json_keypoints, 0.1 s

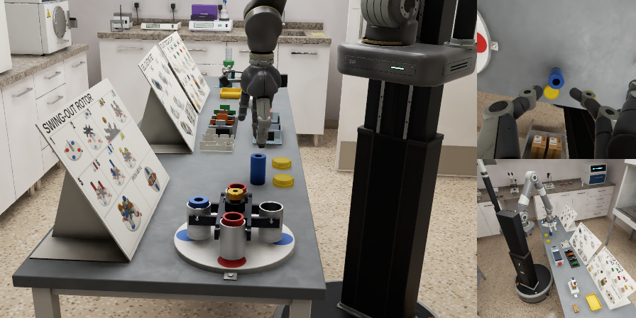R 396 -147 133, 0 0 -100, -66 -75 0, 49, tips 0 -37 176, 30 124 157, 0 35 178, -30 122 159. Base. Camera 1376 660 519, -70 -63 -34, -67 74 2
{"arm": {"points": [396.0, -147.4, 252.9, 418.4, -121.2, 132.9, 372.8, -173.0, 133.0], "thumb": [0.0, -37.2, 175.8], "index": [30.3, 124.3, 157.3], "middle": [0.0, 35.2, 178.3], "ring": [-30.3, 122.4, 159.1]}, "base": [0.0, 0.0, 0.000]}

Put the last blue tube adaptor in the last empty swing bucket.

{"arm": {"points": [396.0, -147.4, 240.7, 418.5, -121.2, 120.7, 372.8, -173.0, 120.7], "thumb": [0.0, -37.5, 175.8], "index": [30.3, 123.9, 157.7], "middle": [0.0, 35.3, 178.2], "ring": [-30.3, 125.6, 155.9]}, "base": [0.1, 0.0, 0.000]}
